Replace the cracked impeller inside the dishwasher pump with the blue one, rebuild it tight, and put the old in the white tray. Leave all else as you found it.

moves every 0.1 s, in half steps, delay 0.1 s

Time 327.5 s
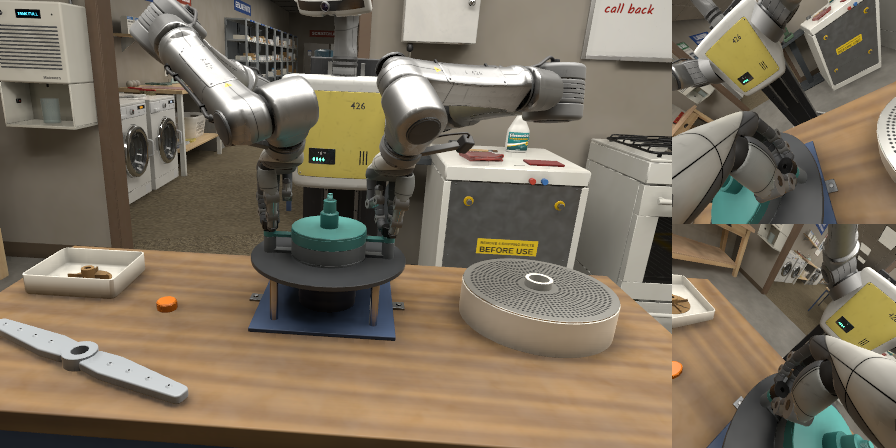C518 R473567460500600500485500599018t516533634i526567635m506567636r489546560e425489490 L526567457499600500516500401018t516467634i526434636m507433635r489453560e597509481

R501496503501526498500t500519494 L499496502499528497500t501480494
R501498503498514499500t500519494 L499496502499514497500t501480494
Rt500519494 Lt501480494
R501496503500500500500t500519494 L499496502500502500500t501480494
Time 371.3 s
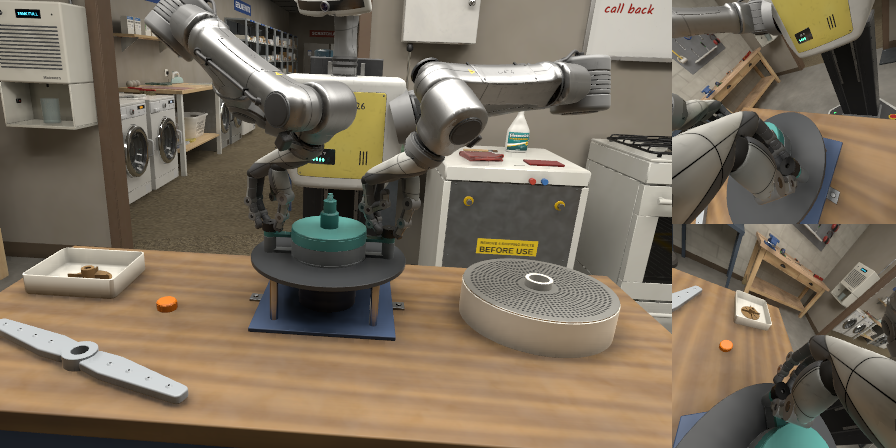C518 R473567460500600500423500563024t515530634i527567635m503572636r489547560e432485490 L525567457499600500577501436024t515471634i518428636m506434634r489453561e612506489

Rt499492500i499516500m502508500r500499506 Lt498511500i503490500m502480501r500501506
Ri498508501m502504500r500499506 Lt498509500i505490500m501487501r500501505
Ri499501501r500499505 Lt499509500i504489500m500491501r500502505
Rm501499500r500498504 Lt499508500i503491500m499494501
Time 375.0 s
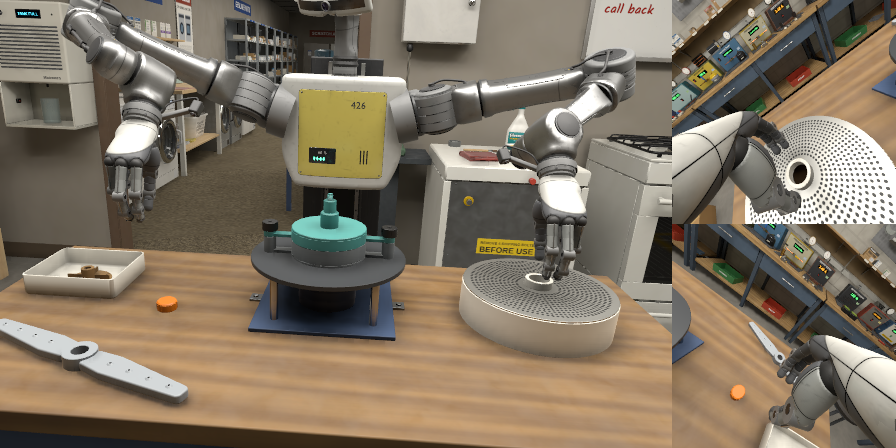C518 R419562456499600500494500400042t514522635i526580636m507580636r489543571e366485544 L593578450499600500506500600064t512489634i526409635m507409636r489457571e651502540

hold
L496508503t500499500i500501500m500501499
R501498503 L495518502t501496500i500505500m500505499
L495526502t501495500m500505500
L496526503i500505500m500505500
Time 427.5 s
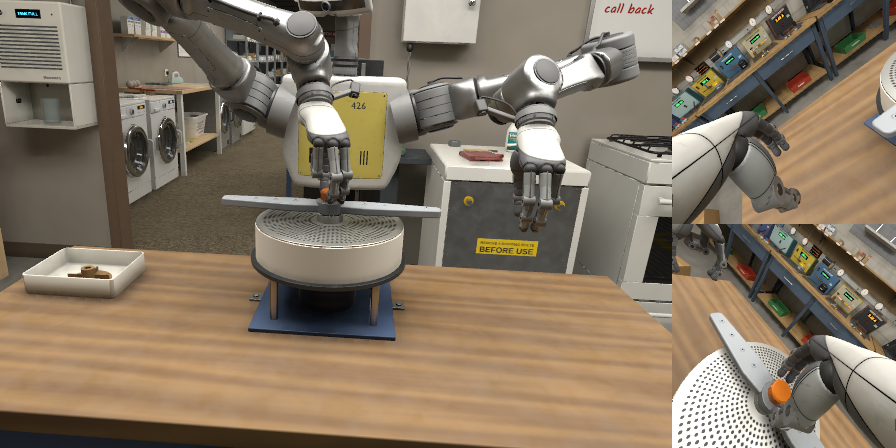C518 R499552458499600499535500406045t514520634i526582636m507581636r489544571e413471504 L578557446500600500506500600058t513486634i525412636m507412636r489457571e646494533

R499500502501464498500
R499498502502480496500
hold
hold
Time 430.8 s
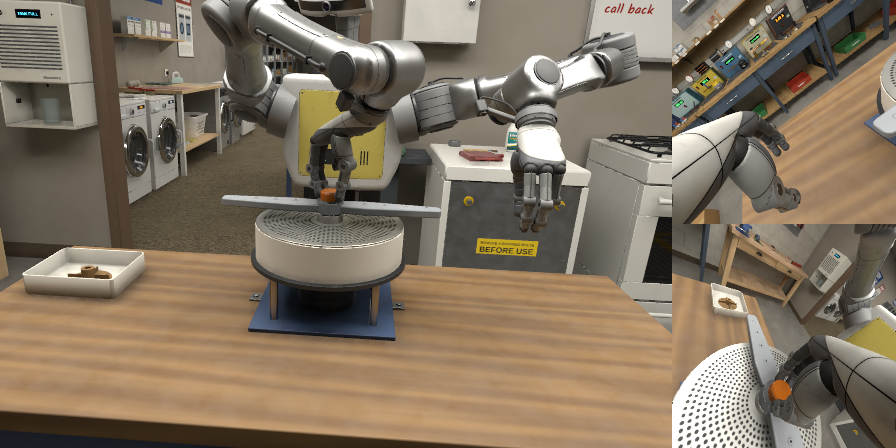C518 R499553458499600500442499582024t515529634i526570636m507570635r489546560e454482491 L579557446500600500506500600058t513486634i525412636m507412636r489457571e646494533

R499498502500570500500t503536485i497479492e462510495
R499498502500546500500t503536485
R499498502499528497500t502536485
R499498502499512497500t502536485
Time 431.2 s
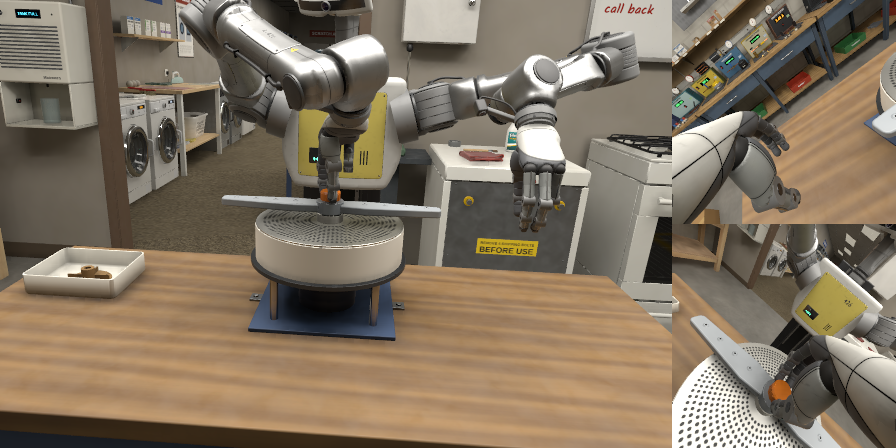C518 R499553458499600501494499600024t515529634i527570635m507570635r489546560e445484489 L579557446500600500506500600058t513486634i525412636m507412636r489457571e646494533

Rt502536485
Rt502536485
Rt502536485
R499498502498508499500t502536485
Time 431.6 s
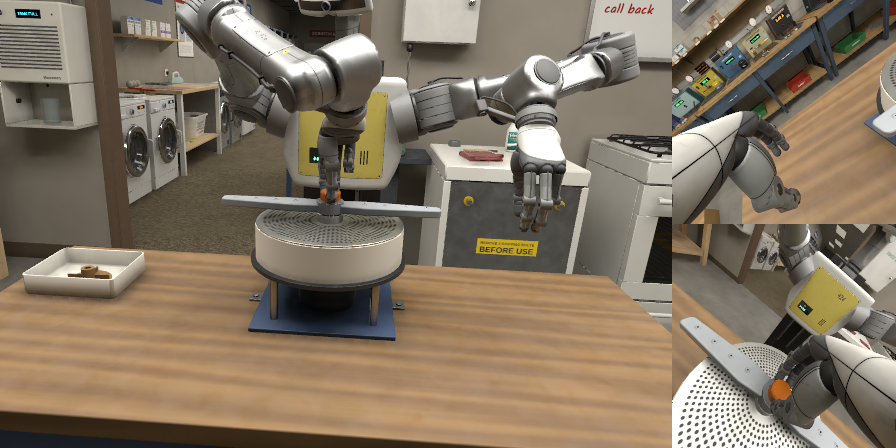C518 R499553458500600501497499600024t515529634i527570635m507570635r489546560e445484489 L579557446500600500506500600058t513486634i525412636m507412636r489457571e646494533

R499498502498546499500t502536485
R499498502498580499500t502536485e439490511
R497496501500566500500t502536485
R497496501500530500500t502537485
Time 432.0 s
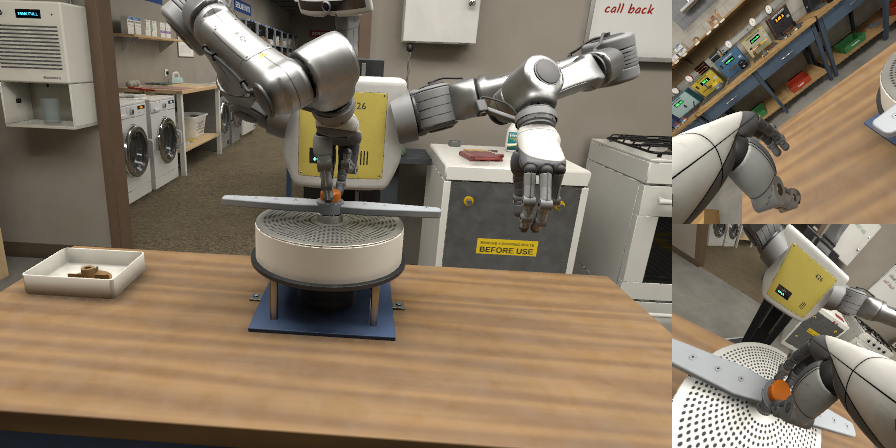C518 R499553458500600501534500594024t515529634i527570636m507569635r489546560e437482491 L579557446500600500506500600058t513486634i525412636m507412636r489457571e646494533

Rt502537484m499484492
Rt502537484
R494498504498508499500t502537485
R494498504498546499500t502537485i495478492m500485493
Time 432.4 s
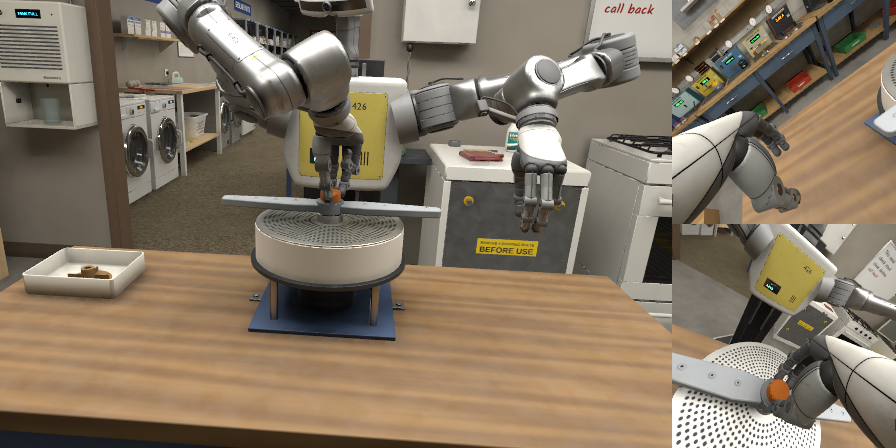C518 R500553458500600501537499593024t515529634i527570636m506568635r489546560e436482491 L579557446500600500506500600058t513486634i525412636m507412636r489457571e646494533

R494498504498582499500t502537485
R494496504498568499500t502537484
Rt502537485i495480493
Rt502537485i496481493m498481492
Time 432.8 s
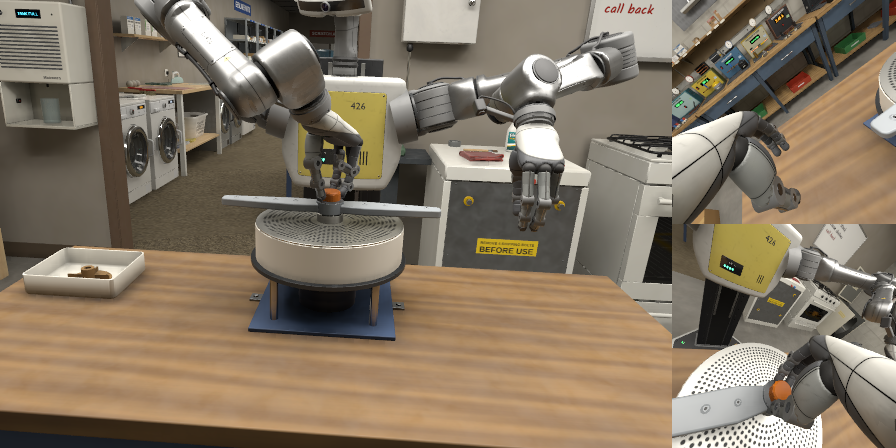C518 R498553459500600500570500571024t515530634i527568635m508572635r489546560e426479495 L578556446500600500506500600058t513486634i525412636m507412636r489457571e645494533

Rt502536485
R503498499498502499500t501528490i497486495m499485494
Rt500510498i498495499m501495499
Rt500499500i499501500m501500500
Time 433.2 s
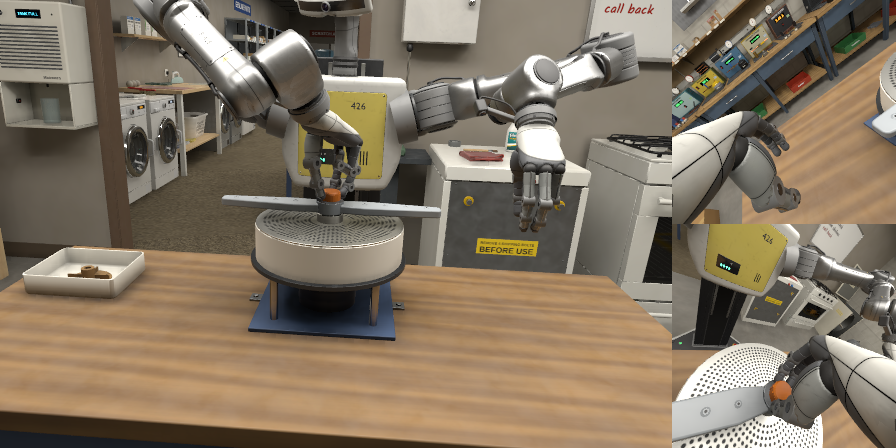C518 R498553459500600501571500570025t515529634i527568635m507572636r489546560e425479495 L578557446500600500506500600058t513486634i525412636m507412636r489457571e645494533

Rm501501500
R501498498i499501500
Rt500500499m500501500
Rt500498500i500501500m500503500
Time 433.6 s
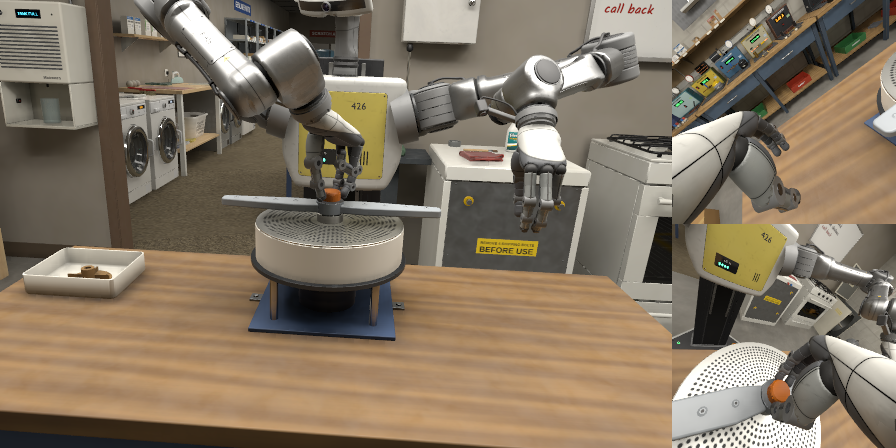C518 R499552458500600500571500570030t515527634i527572636m508573636r489546560e425479495 L579557446500600500506500600058t513486634i525412636m507412636r489457571e646494533

Rt499495500i499506499m500506500r500499503
Rt499493500i499511498m500509499r500499506
Rt499491500i499513499m499510500r500499506
Rt498491500i500511500m499511500r500499506
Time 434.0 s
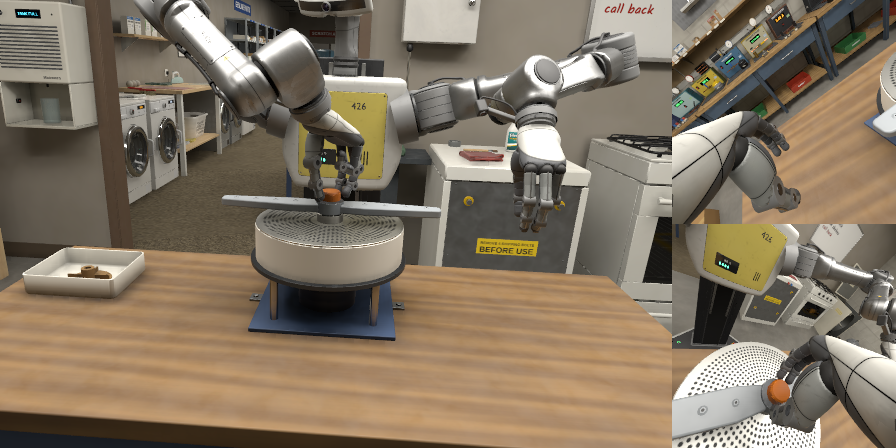C518 R499552458500600500571500570043t514521634i526580635m507580635r489545564e425479495 L579557446500600500506500600058t513486634i525412636m507412636r489457571e646494533

Rt498490500i500509501m500511500r500499505
Rt498490500i500509501m500511500r500499504
Rt498489500i500510500m500511500r500499503
R498498504t498489500i500511500m500511500
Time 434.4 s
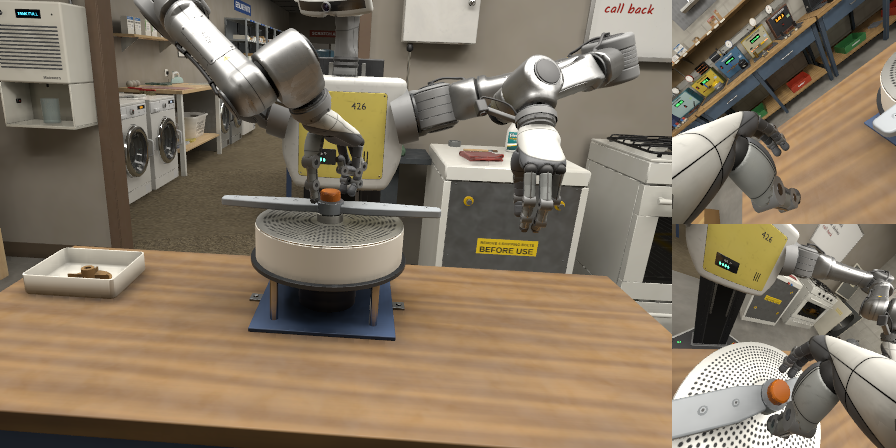C518 R499552458500600500571500570071t512508634i526594636m507596636r489544571e425479495 L579557446500600500506500600058t513486634i525412636m507412636r489457571e646494533

Rt498489500i500511500m500511500
Rt498489500i500511500m500511500
Rt498490499i500510499m500510500
Rt499493499
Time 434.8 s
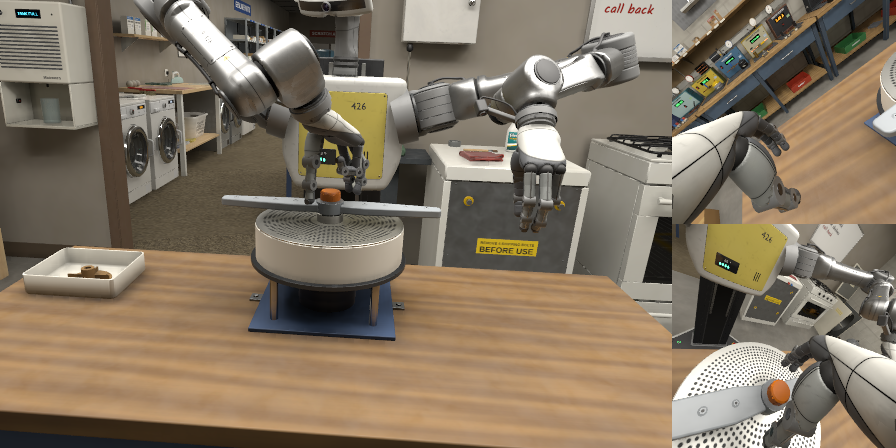C518 R499552458500600500571500570100t509493634i526609635m507610636r489543571e425478495 L579557446500600500506500600058t513486634i525412636m507412636r489457571e646494533

hold
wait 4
R496494503
R496486503
R498474504
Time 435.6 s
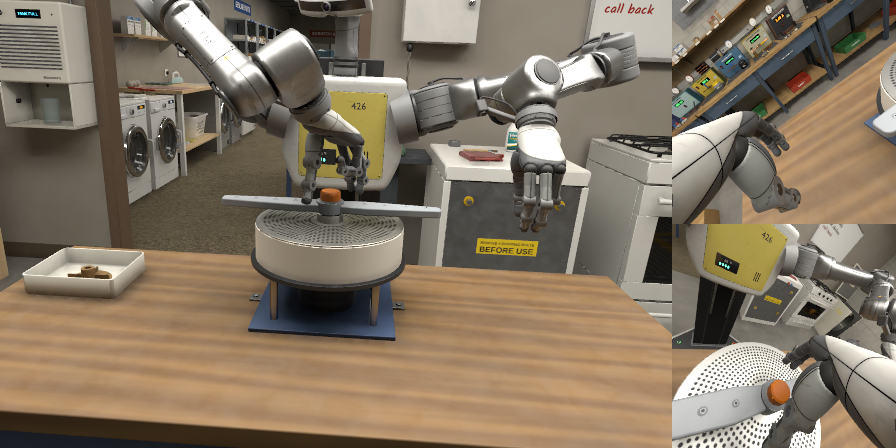C518 R499552458500600500571500570104t509490633i526612635m507613636r489543571e425478496 L579557446500600500506500600058t513486634i525412636m507412636r489457571e646494533

R496454505500498500500e507480508
R488434506500494500500e506474514
R471418510500486500500e498470519
R449416518500476500500e488474521
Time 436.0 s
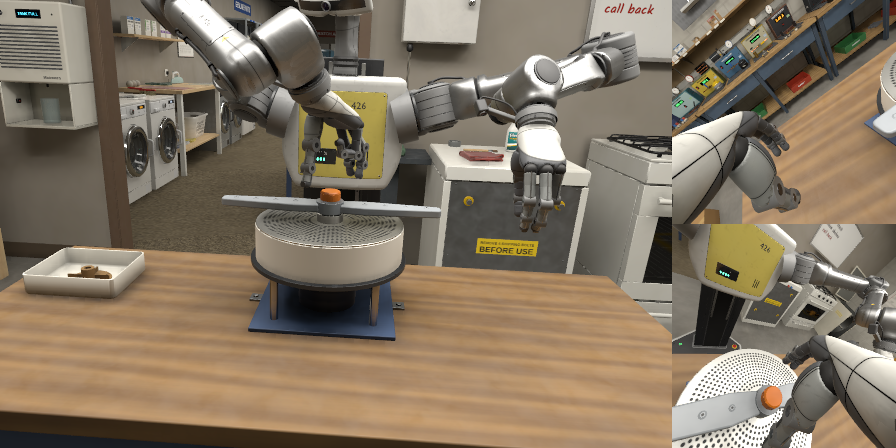C518 R498542459500600500569500572104t509490633i526612635m507613636r489543571e425473499 L579557446500600500506500600058t513486634i525412636m507412636r489457571e646494533

R423428525500464500500e476478522
R406448532500454500500
R397468534500448500500
R391484536502444501500
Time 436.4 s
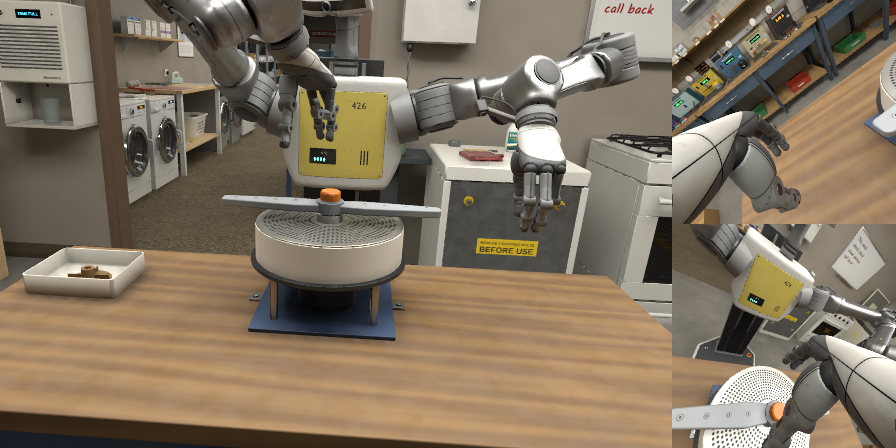C518 R482528464501600499547500588104t509490633i526612635m507613636r489543571e417468504 L579557446500600500506500600058t513486634i525412636m507412636r489457571e646494533

R387496536501444503500e457500519
R387500536501444503500e455498525
R390500538501444503500e454500527
R396500536501446503500e454502527
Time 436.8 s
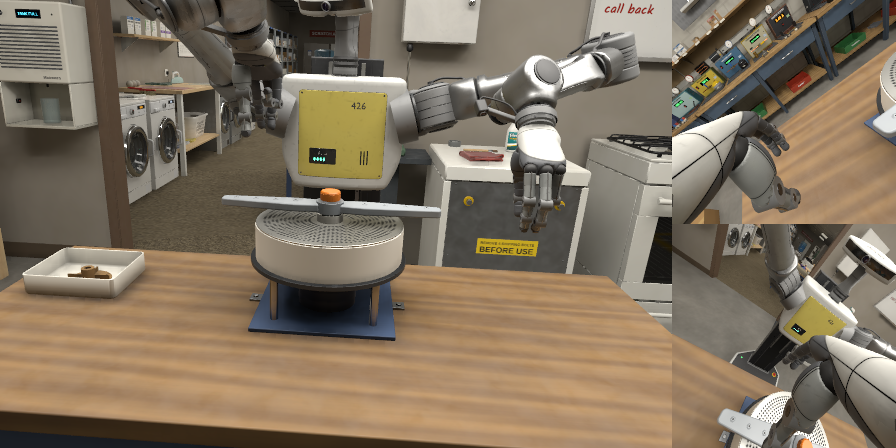C518 R460527471501600499510501600104t509490633i526612635m507613636r489543571e406468511 L579557446500600500506500600058t513486634i525412636m507412636r489457571e646494533

R409500532501454503500e459502525
R426500524501464503500e467502522
R449500518501474503500
R467498513501484503500
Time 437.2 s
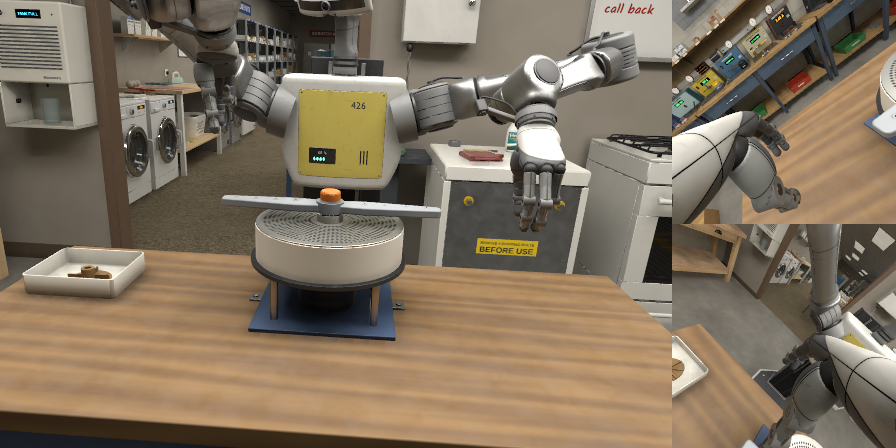C518 R444527476501600499482501598104t509490633i526612635m507613636r489543571e399468515 L578557446500600500506500600058t513486634i525412636m507412636r489457571e646494533

R485500508502492501500
hold
R499500502
hold
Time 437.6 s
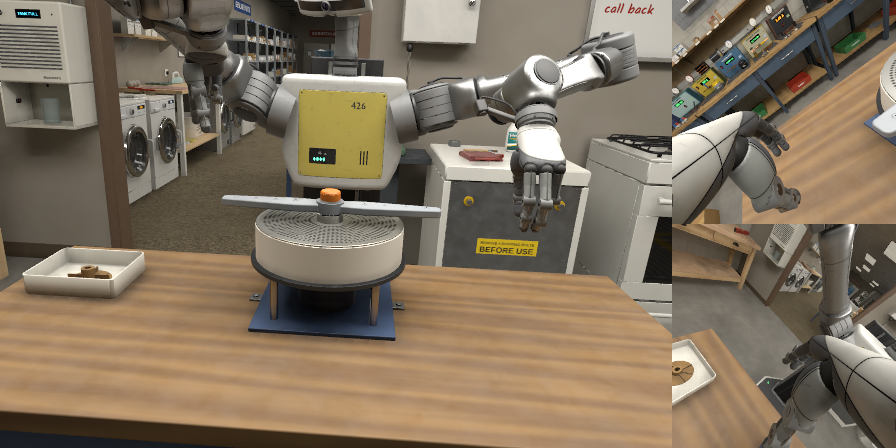C518 R440527477501600500475500597104t509490633i526612635m507613636r489543571e397468517 L579557446500600500506500600058t513486634i525412636m507412636r489457571e646494533

hold
hold
hold
hold
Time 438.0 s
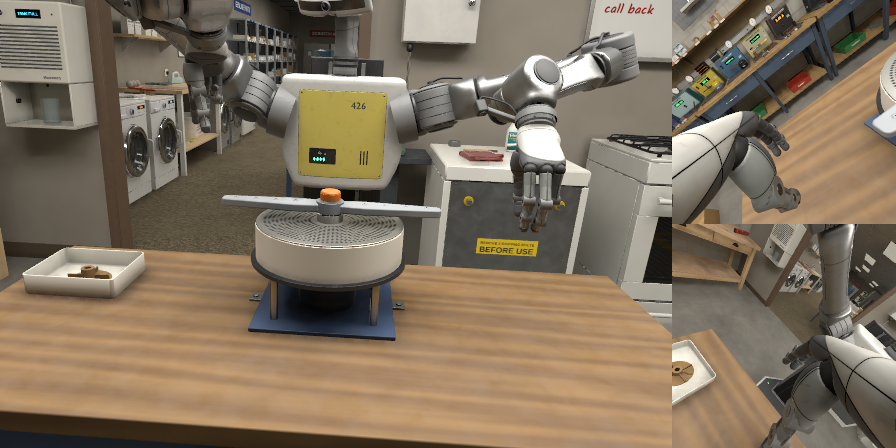C518 R440527477501600501475500597104t509490633i526612635m507613636r489543571e397468517 L579557446500600500506500600058t513486634i525412636m507412636r489457571e646494533

hold
hold
hold
hold
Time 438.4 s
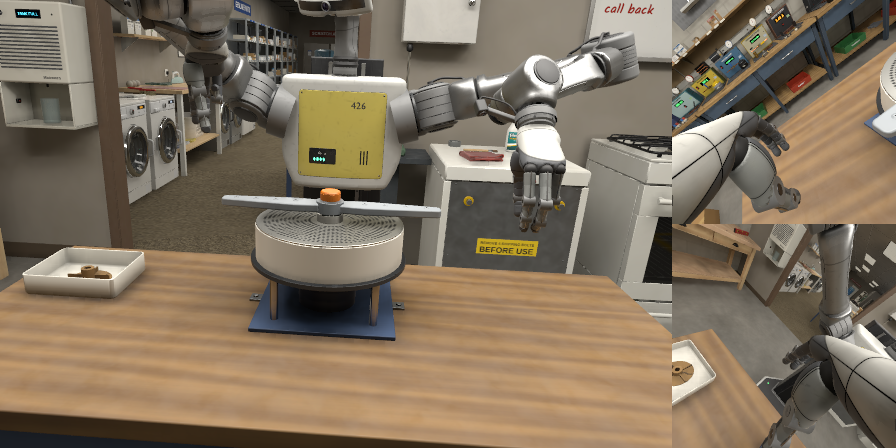C518 R440527477501600500475500597104t509490633i526612635m507613636r489543571e397468517 L579557446500600500506500600058t513486634i525412636m507412636r489457571e646494533

done
